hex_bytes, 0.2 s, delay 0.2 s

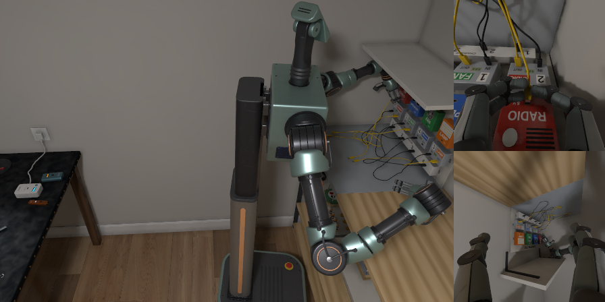R 640 810 845, 38 58 73, -89 0 46, 126, tips 0 -75 146, 12 74 147, -12 74 147. L 879 896 1633, 46 89 2, -5 0 100, 5, tips 0 10 129, 12 -10 130, -12 -13 131. Base. Camera 1096, 0 60 80, 100 0 0

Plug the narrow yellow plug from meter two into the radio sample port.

8008008008008008000008008008008008008008008008007D3804817800800800FFF800800800800800800800800800800800800
